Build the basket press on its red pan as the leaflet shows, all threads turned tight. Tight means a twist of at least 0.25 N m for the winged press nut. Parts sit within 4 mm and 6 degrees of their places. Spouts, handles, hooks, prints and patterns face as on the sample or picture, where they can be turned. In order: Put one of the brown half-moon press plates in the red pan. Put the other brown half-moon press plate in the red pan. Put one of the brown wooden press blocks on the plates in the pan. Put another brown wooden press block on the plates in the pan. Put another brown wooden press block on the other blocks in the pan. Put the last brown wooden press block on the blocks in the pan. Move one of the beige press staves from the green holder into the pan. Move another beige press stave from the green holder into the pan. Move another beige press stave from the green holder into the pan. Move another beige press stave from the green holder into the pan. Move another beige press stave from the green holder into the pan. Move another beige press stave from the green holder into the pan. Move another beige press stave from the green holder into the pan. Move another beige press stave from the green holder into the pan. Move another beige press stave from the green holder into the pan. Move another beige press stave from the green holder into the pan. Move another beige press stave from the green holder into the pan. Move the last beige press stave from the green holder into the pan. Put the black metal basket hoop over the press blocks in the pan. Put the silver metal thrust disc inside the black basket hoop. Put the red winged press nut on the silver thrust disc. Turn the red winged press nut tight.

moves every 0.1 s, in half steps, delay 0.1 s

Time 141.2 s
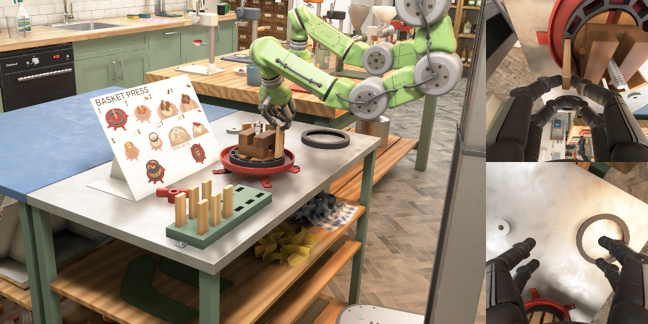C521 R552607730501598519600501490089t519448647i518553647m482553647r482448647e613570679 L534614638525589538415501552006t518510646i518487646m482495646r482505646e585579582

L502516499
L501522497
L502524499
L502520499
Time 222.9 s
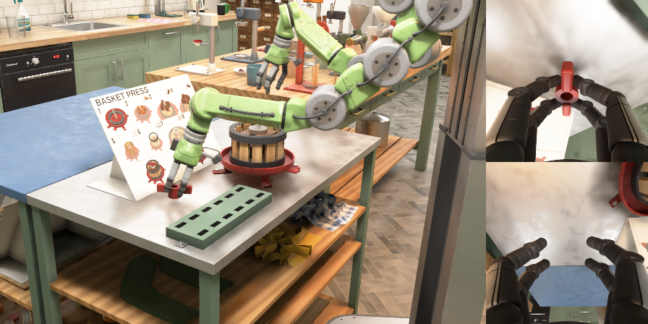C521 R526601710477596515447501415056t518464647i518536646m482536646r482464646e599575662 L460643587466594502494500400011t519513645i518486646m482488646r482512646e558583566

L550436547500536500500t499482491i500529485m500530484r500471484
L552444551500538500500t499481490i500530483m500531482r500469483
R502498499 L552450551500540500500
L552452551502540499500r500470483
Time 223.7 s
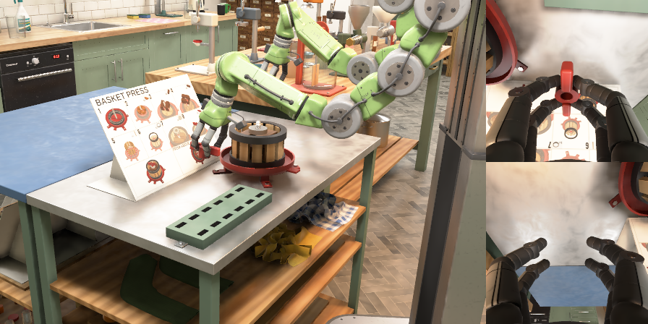C521 R526601710477596515447501415056t518464647i518536646m482536646r482464646e599575662 L481621608472594519443500418010t519512645i518486646m482488646r482512646e568587570

L552458551500540500500
L552458551502540499500
L552460553502540499500
L552462551499538498500
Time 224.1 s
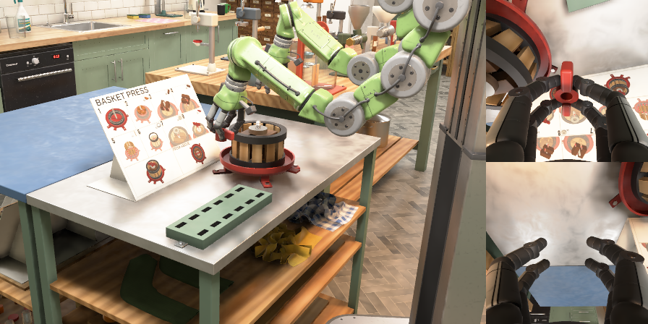C521 R526601710477596515447501415056t518464647i518536646m482536646r482464646e599575662 L492613620478594527422500438010t519512645i518486646m482488646r482512646e569586573

L551462549499538498500
L552466551502540499500
L551472549502540499500
L551476549500538500500
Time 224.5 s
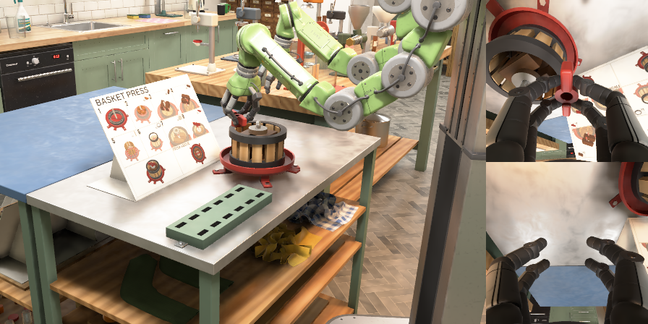C521 R526601710477596515447501415056t518464647i518536646m482536646r482464646e599575662 L503606632487594532407500463010t519512645i518486646m482488646r482512646e570583577

L548486548500538500500
L548494546500538500500
L541504537500532500500
L530508528500524500500
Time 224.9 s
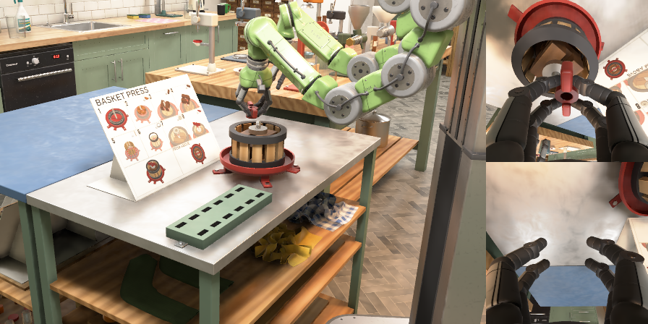C521 R526601710477596515447501415056t518464647i518536646m482536646r482464646e599575662 L512604641496594534401500487010t519512645i518486646m482488646r482512646e571582581

L517506514502514499500
hold
hold
hold
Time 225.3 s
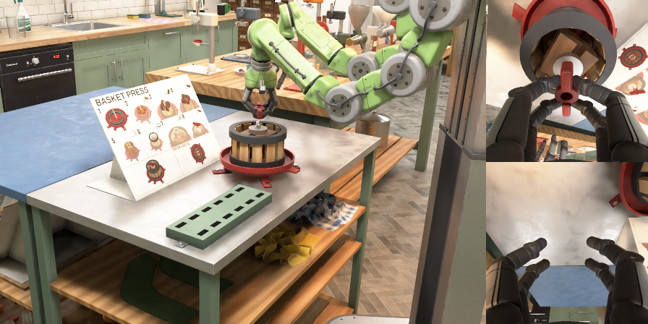C521 R526601710477596515447501415056t518464647i518536646m482536646r482464646e599575662 L516605645500594534400500499010t519512645i518486646m482488646r482512646e572582582

hold
hold
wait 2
L501506497495502497500
L501514497490502495500
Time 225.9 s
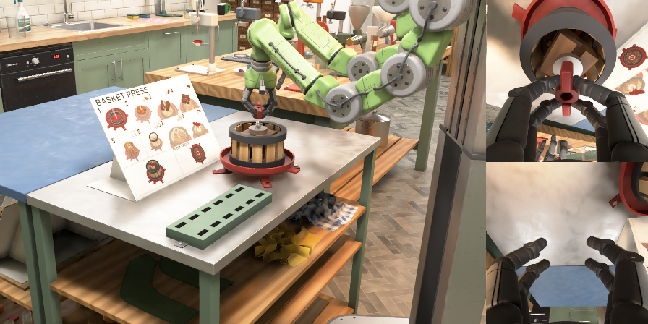C521 R526601710477596515447501415056t518464647i518536646m482536646r482464646e599575662 L516606645501594533400501499010t519512645i518486646m482488646r482512646e571581583

L501516497
L503514497
L503506497t499482491i500531482r500471484
hold
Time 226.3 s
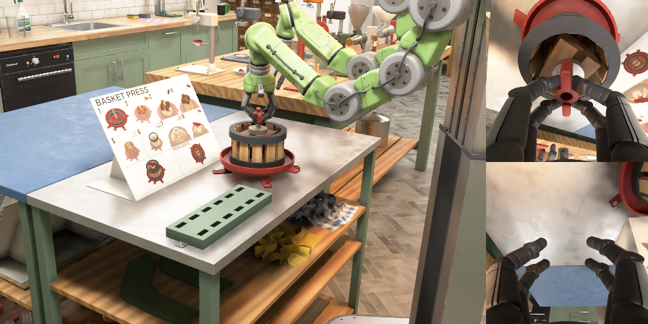C521 R526601710477596515447501415056t518464647i518536646m482536646r482464646e599575662 L516609645502595530400503500010t519512645i518486646m482488646r482512646e571581583

Lt500481490i500529484m500530483r500469483
hold
L503496497501504502500
L503496497501518502500
L501498497500530500500
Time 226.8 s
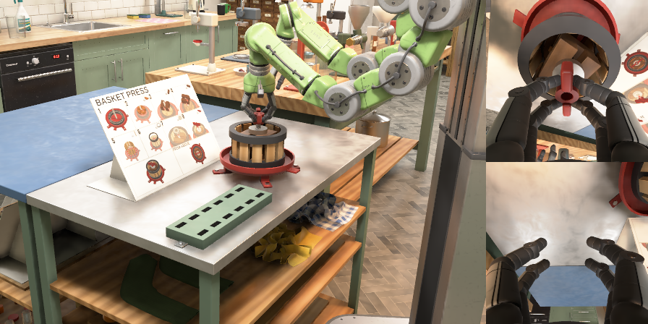C521 R526601710477596515447501415056t518464647i518536646m482536646r482464646e599575662 L516609645503595530400502502010t519512645i518486646m482488646r482512646e570581584

L501496497500538500500
L501496497501540502500
L501496497503540501500
L501496497503540501500
